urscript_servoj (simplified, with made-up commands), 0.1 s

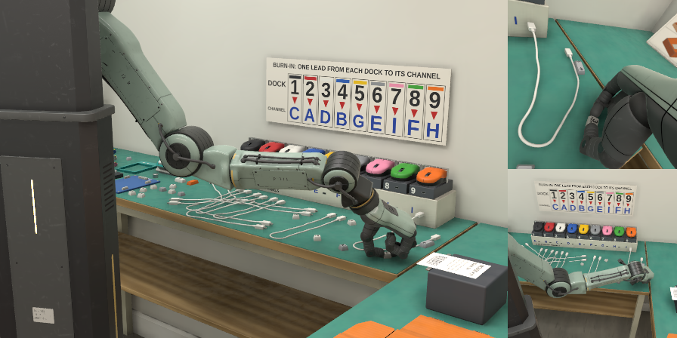R joints 96 30 63 25 -62 -20, 126 -679 -1, 24 6 -97, 23 -97 0, 5, tips 22 38 129, 24 69 131, 8 54 76, -14 51 68. Torso joints 635. Base. Camera -1298 -672 552, 95 20 -24, 21 -98 0
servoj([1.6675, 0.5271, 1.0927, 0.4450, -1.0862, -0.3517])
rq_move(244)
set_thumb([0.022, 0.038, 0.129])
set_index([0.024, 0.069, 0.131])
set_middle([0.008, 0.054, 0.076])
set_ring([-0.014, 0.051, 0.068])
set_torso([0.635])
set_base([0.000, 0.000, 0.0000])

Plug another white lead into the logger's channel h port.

rq_move(245)
set_thumb([0.022, 0.037, 0.128])
set_index([0.024, 0.070, 0.132])
set_middle([0.008, 0.053, 0.076])
set_base([0.000, 0.000, -0.0001])
